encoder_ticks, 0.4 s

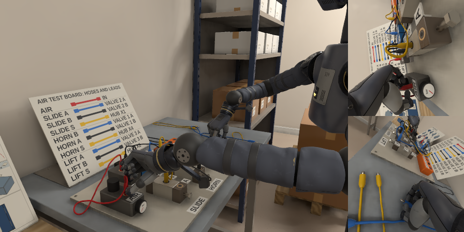R joints 45 58 -64 119 58 -52 9, 456 -159 837, 0 0 -100, 66 75 0, 0, tips 18 36 105, 19 56 108, 6 45 62, -10 42 56, -22 41 51. L joints 45 58 -48 84 70 -29 -67, 686 389 905, 70 34 -63, -43 90 0, 12, tips 18 -28 107, 17 -66 107, 6 -43 74, -10 -40 65, -21 -39 59. Torso joints 675. Base. Camera 449 938 1251, 18 -95 -25, -98 -19 0
2559,2706,1318,3402,2712,1456,2152,0,18,36,105,19,56,108,6,45,62,-10,42,56,-22,41,51,2558,2707,1502,2999,2848,1713,1286,12,18,-28,107,17,-66,107,6,-43,74,-10,-40,65,-21,-39,59,675,0,0,2048

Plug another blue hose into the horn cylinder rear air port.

2585,2765,1359,3445,2838,1511,2042,0,21,55,93,23,37,95,6,45,62,-11,42,56,-21,41,51,2602,2706,1503,2985,2936,1591,1290,11,18,-28,107,17,-65,108,6,-43,74,-9,-41,67,-21,-39,59,675,0,0,2048
